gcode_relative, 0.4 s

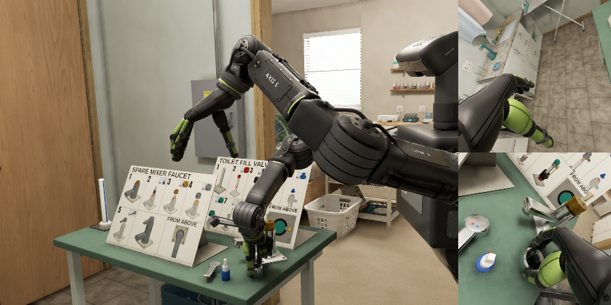R 496 -151 23, 0 0 -100, -19 -98 0, 40, tips 16 21 124, 26 75 125, 7 76 125, -10 43 56, -22 42 51. L 568 163 421, 0 0 -100, -100 0 0, 96, tips 15 12 123, 21 -106 124, 4 -106 125, -13 -107 122, -28 -104 102. Base. Camera 420 1055 572, 11 -98 -16, -99 -10 -5

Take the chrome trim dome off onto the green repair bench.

T1 G91 G1 X0.0 Y0.0 Z0.0 A0.0 B0.0 C0.0 S44.3
T1 M100 (thumb) -5.4 -51.7 23.0
T1 M100 (index) 5.3 31.7 9.0
T1 M100 (middle) 1.2 29.4 10.0
